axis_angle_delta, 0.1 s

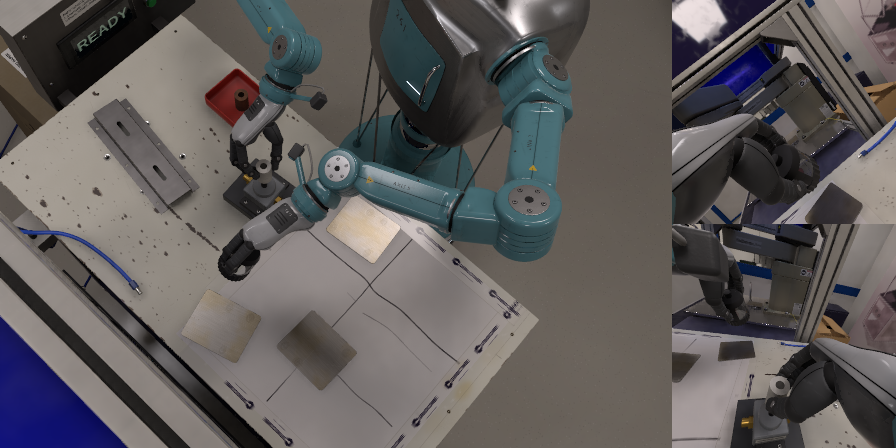R 515 104 150, 5 48 -88, 100 -9 0, 21, tips 15 26 124, 21 63 126, 4 62 125. L 625 254 207, 48 1 -88, -86 -22 -47, 44, tips 16 -16 124, 22 -75 125, 4 -74 125. Base. Camera 732 593 1324, -23 -27 -94, -88 48 8

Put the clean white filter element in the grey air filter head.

right position: 0.1 0.0 -0.4; rotation: -1.00 -0.08 0.00 2.5; gripper: 0.7; thumb: 0.1 0.9 -0.2; index: 0.0 -0.6 -0.2; middle: 0.0 -0.2 -0.1
left position: 0.0 0.0 0.0; rotation: -0.62 0.43 0.66 0.1; gripper: 2.9; thumb: 0.1 -2.1 -0.4; index: -0.1 1.4 -0.3; middle: 0.1 0.7 -0.2
base: 0.0 0.0 0.0
